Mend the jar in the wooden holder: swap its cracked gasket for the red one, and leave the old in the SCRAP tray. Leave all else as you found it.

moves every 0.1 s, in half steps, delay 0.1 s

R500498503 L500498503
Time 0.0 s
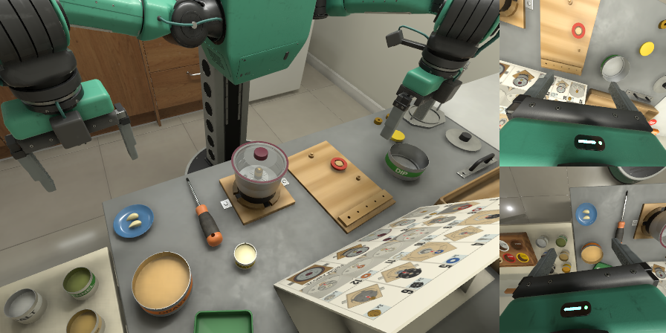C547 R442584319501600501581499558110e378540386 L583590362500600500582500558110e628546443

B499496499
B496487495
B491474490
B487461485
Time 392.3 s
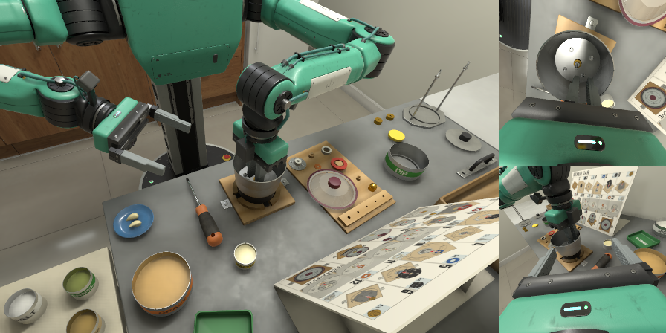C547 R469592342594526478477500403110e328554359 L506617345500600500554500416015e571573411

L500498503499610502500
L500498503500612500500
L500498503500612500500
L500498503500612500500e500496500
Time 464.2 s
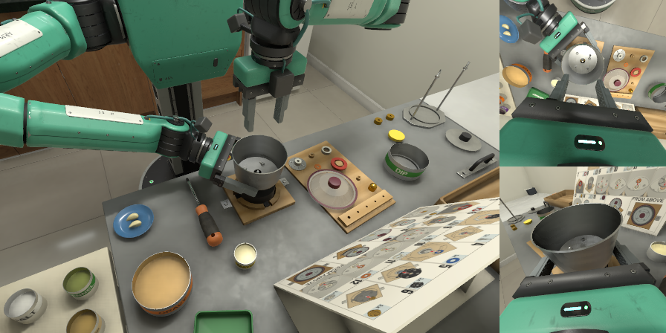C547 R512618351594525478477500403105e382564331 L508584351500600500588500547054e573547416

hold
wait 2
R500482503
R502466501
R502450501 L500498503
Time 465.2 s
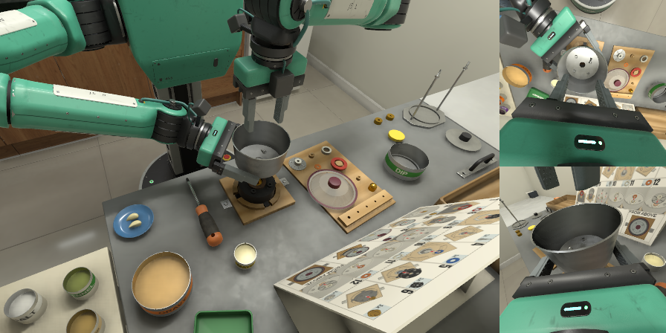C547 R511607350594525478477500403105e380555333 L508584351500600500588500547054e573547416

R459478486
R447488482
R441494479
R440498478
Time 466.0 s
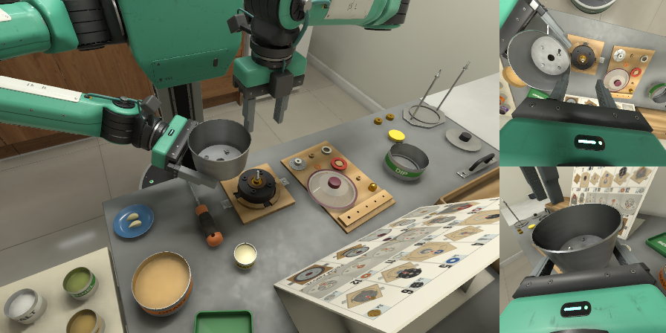C547 R491602343594525478477501403105e352555342 L508584351500600500588500547054e573547416

R441496479
R450496484
R461498488
R466498490
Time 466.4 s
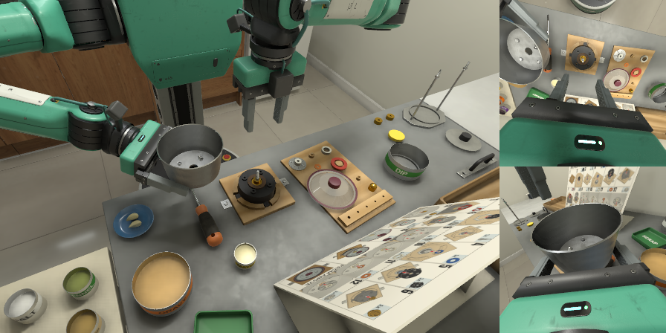C547 R478602337594525478477501403105e338559351 L508584351500600500588500547054e573547416

R471496491
R483496496
hold
hold
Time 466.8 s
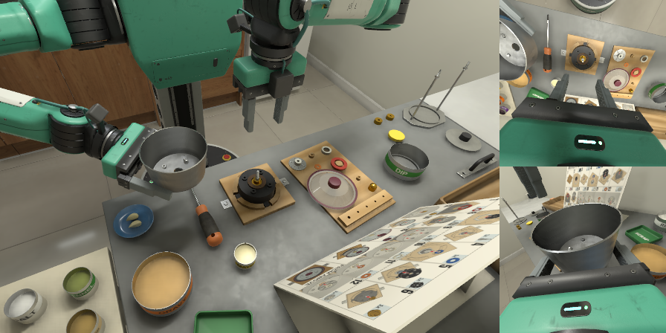C547 R471602335594525478477501403105e331561355 L508584351500600500588500547054e573547416

hold
hold
R500496503
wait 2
R502494504
hold
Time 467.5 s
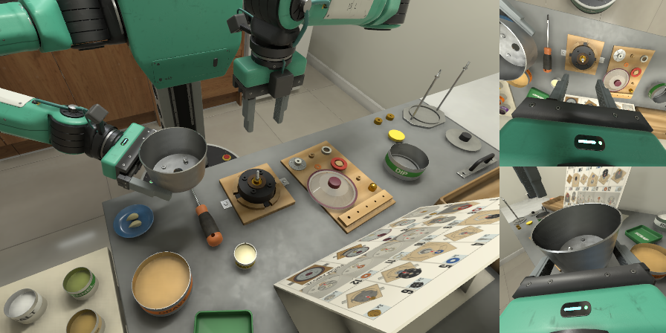C547 R472602335594525478477501403105e331561355 L508584351500600500588500547054e573547416

hold
hold
L500538503
L500576503
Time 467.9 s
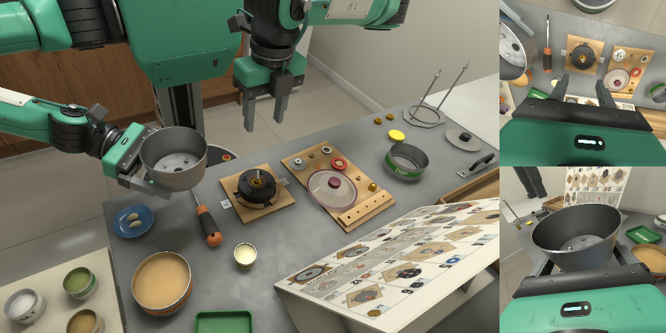C547 R472602335594525478477501403105e332560355 L508584351500600500588500547054e573547416

R502498501 L503594503
L503592503e511546499
L502594504500498500500e510542501
L500586503e504546495
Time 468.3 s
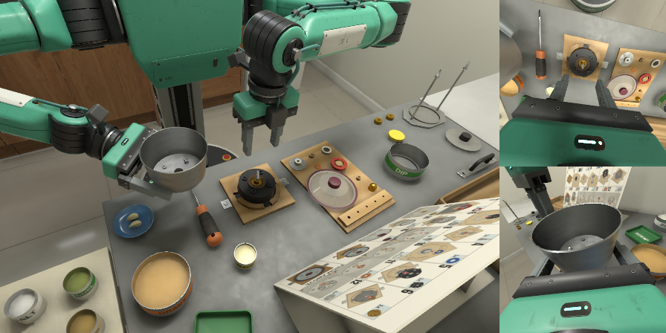C547 R472602335594525478477501403105e332560355 L508602351500600500588500547054e575556416

L500554503e503532497
hold
hold
hold
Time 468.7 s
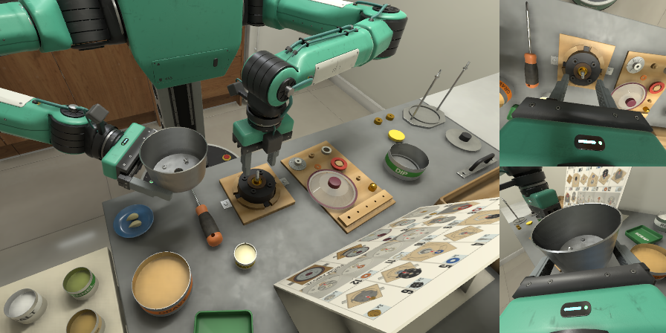C547 R472602335594525478477501403105e332560355 L508615351500600501588500547054e576562416

hold
hold
L500520503
L500542503
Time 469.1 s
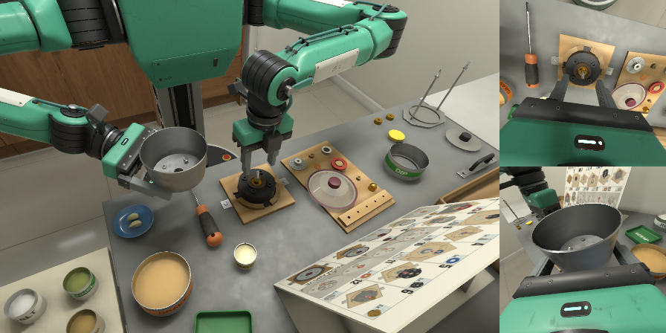C547 R472602335594525478477501403105e332560355 L508615351500600500588500547054e576562416

L500550503
L502544501
L500534503
L500524503
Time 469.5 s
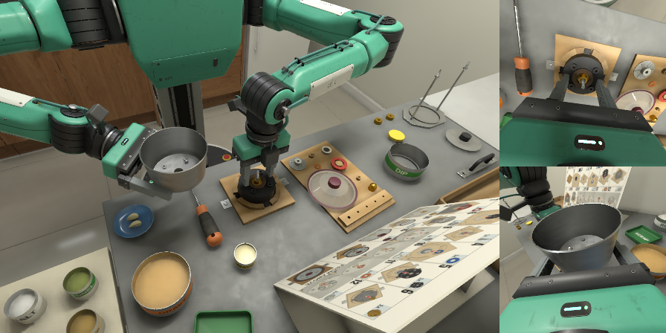C547 R472602335594525478477501403105e332560355 L508625351500600501588500547054e576568415

hold
hold
L500498503
L500498503498500499497
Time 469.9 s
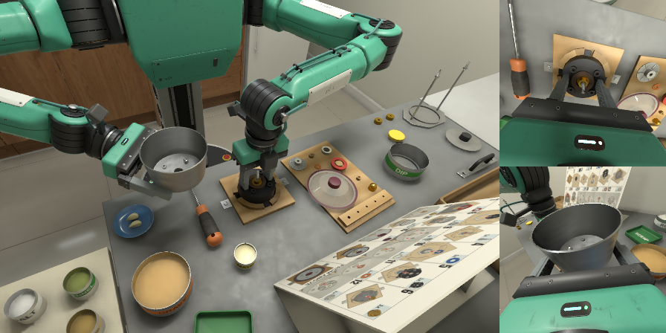C547 R472602335594525478477501403105e332560355 L508627351500600500588500547054e576570415

hold
L502498501499500502497
hold
L500498503500500500497
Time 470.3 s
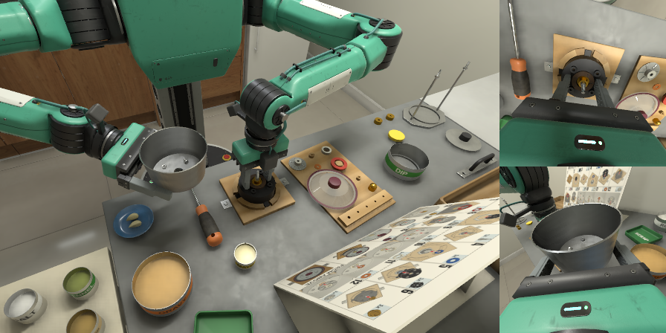C547 R472602335594525478477501403105e332560355 L508627351500600500588500547048e576570415

L500498503
L500498503500500500497
hold
L500498503500500500497
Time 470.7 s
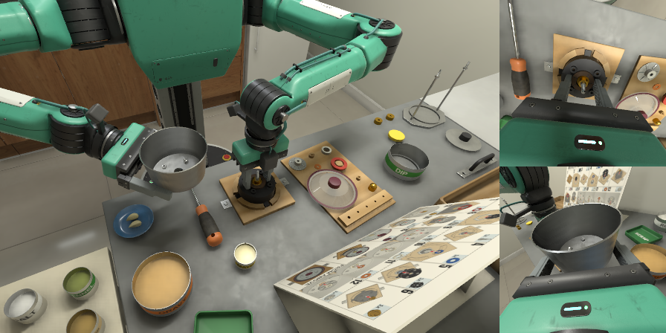C547 R472602335594525478477501403105e332560355 L508627351500600500588500547043e576570415

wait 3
L502488504
L502476504
L500462503
L500452503
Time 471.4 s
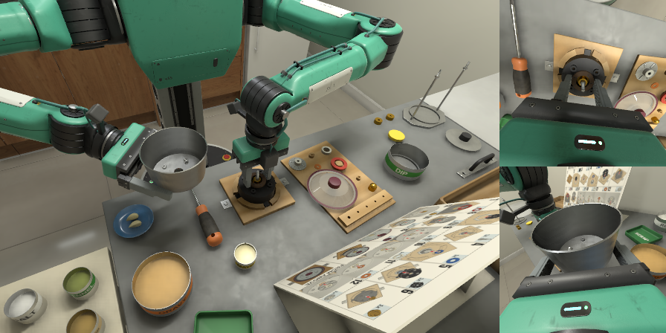C547 R472602335594525478477501403105e332560355 L508626351500600500588500547043e576569415

L500444503e497470500
L500444503e496468499
L500444503e494472498
L500448503e494478498
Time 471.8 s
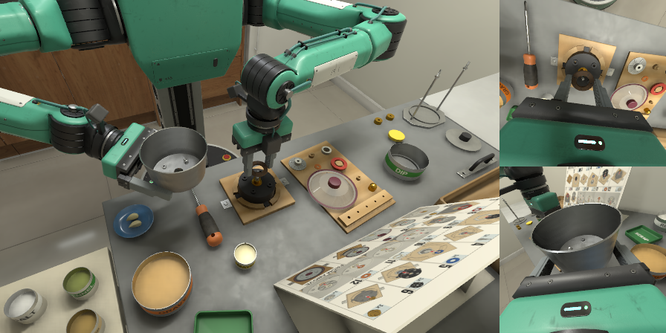C547 R472602335594525478477501403105e332560355 L508616351500600500588500547043e576563416

L500468503e497486500
hold
hold
hold
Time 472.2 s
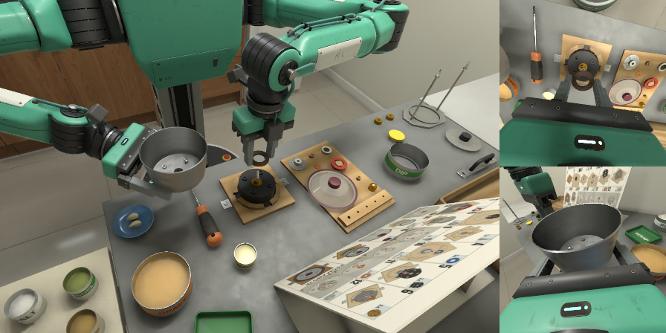C547 R472602335594525478477501403105e332560355 L508608351500600500588500547043e575559416

B500500496
B500500485
L500498503 B500500475
B500500476
hold
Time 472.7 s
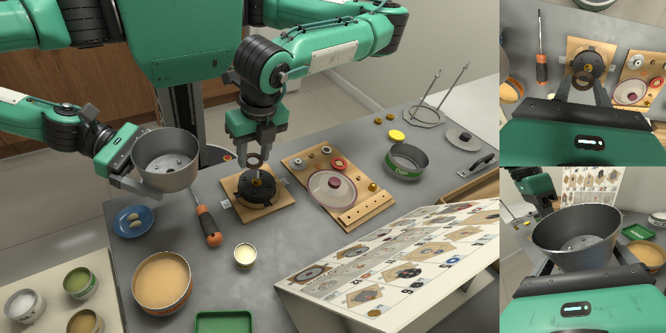C547 R467602334593525474473501404105e327560360 L503608349500600500590500544043e573559411

B500500497
B500500498
B500500496
B500500494
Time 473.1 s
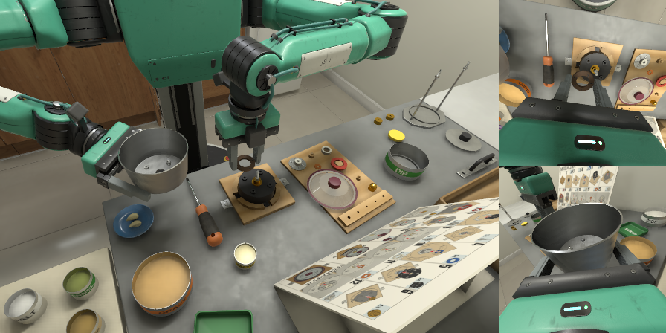C547 R463602334593525472471501404105e324560362 L500608347500600500591500542043e572559408

B500500492
B500500490
B500500489
B500500488
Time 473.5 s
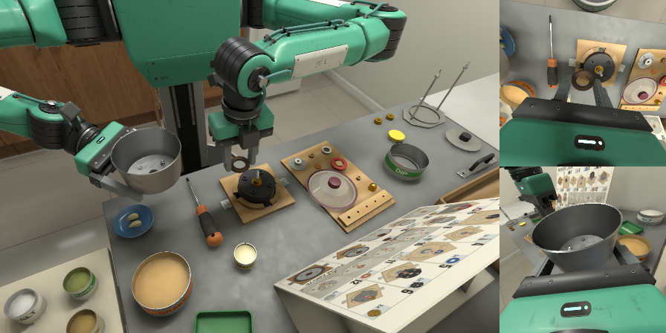C547 R460602333592525470469501405105e322560365 L498608346500600500592500540043e570559405

B500500487
B500500486
B500500484
B500500483
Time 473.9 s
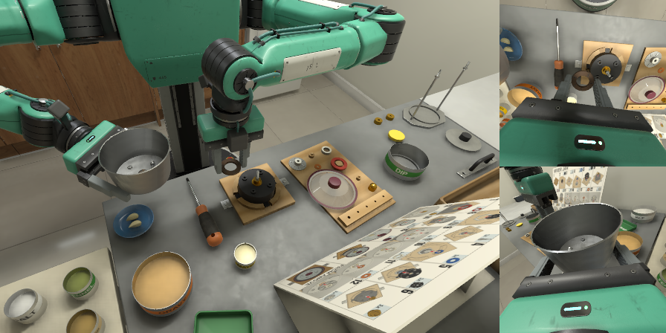C547 R454602333591525466465501406105e318560370 L492608344500600500593500536043e567559400

B500500483
B500500483
B500500482
B500500482
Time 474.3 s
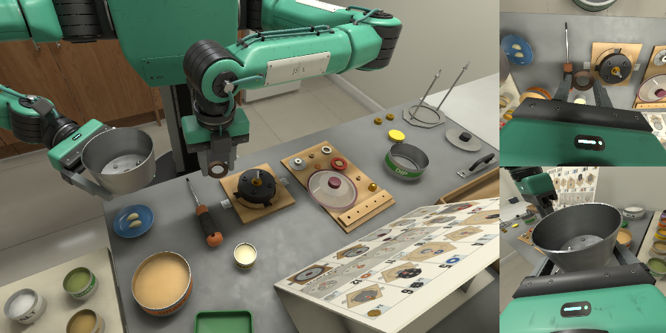C547 R448602332589525462461501408105e313560377 L486608342500600500595500532043e563559394

B500500482
B500500482
B500500482
B500500483
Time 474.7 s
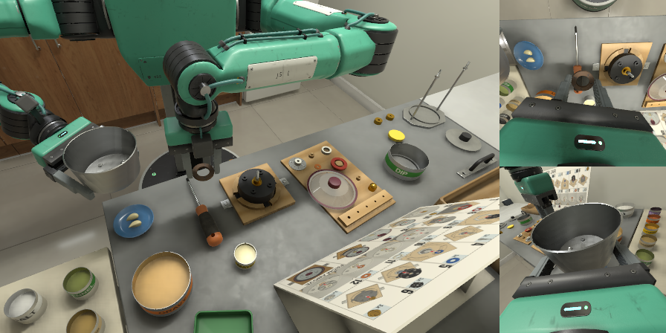C547 R440602332587525457455501410105e308560384 L478608340500600500596500526043e559559388

B500500484
B500500485
B500500486
B500500487
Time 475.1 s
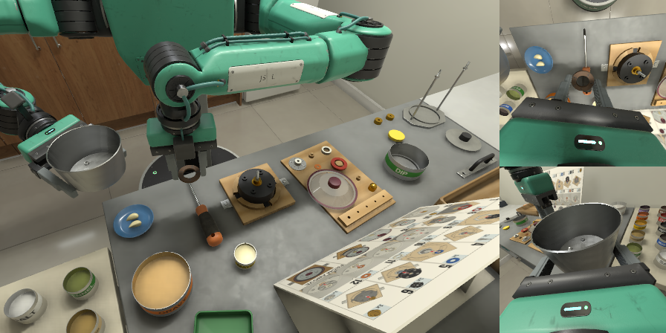C547 R433602333585525453452501412105e303560390 L473608339500600500598500522043e554559382

B500500488
B500500490
B500500491
B500500493
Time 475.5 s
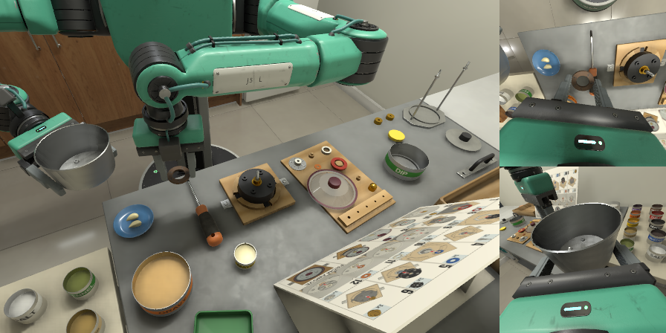C547 R428602333583525450448501414105e300560395 L467608337500600500598500518043e551559378

B500500494
B500500496
hold
hold
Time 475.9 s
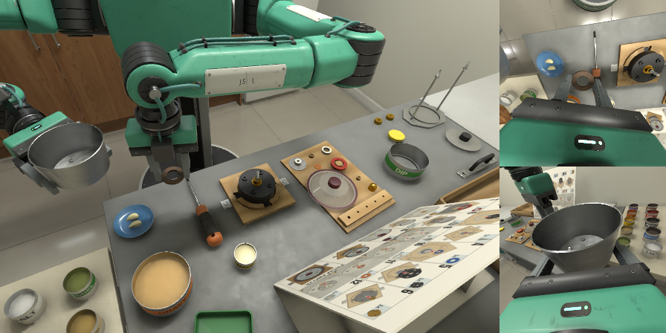C547 R425602334582525449447501415105e299560398 L465608337500600500599500516043e549559376

B500500499
hold
B500500498
B500500498
